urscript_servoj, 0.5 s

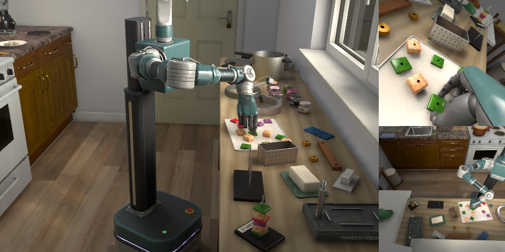R joints 99 29 -103 109 64 -102 135, 540 -80 879, 9 6 -99, 56 -83 0, 16, tips 15 24 125, 15 67 126, 6 43 74, -10 40 66, -21 39 60. Torso joints 586. Base. Camera 1142 -1424 1500, -51 77 -38, 83 56 1
servoj([1.7310, 0.5116, -1.8041, 1.8940, 1.1222, -1.7735, 2.3597])
rq_move(212)
set_thumb([0.015, 0.024, 0.125])
set_index([0.015, 0.067, 0.126])
set_middle([0.006, 0.043, 0.074])
set_ring([-0.010, 0.040, 0.066])
set_little([-0.021, 0.039, 0.060])
set_torso([0.586])
set_base([0.000, 0.000, 0.0000])

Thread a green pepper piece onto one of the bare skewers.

servoj([1.7292, 0.5107, -1.8060, 1.8942, 1.1199, -1.7725, 2.3611])
rq_move(255)
set_thumb([0.016, 0.037, 0.122])
set_index([0.016, 0.057, 0.123])
set_middle([0.006, 0.043, 0.069])
set_ring([-0.010, 0.040, 0.061])
set_little([-0.020, 0.040, 0.055])
set_base([0.000, 0.000, 0.0001])
